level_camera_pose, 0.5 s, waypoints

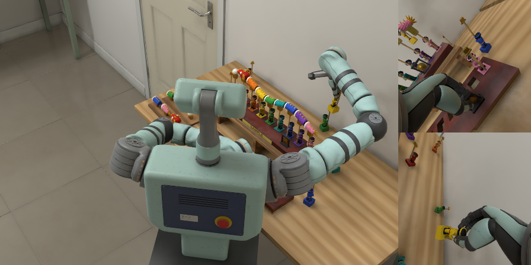R 486 1098 1422, 22 95 -24, 30 16 94, 14, tips 13 27 104, 20 52 105, 5 54 105. L 190 1317 1201, -8 100 0, -86 -8 -51, 0, tips 14 -31 104, 21 -44 106, 6 -43 105. Base. Camera 1381, -1 67 74, 100 2 0
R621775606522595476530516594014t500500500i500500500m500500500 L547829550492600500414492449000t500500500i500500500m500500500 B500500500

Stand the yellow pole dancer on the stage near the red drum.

R621774606522595476530517594000t499509498i500498499m500495498 L547831550t500490497i498504498m498507495
